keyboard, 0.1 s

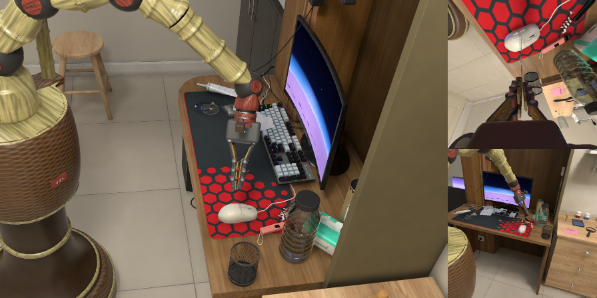R 115 1014 1047, -5 83 -56, 98 -5 -17, 1. Camera 1193, 5 65 76, 100 -7 0

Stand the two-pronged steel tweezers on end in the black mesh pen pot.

> d3 r8 s26 k5 q1 j1 x1
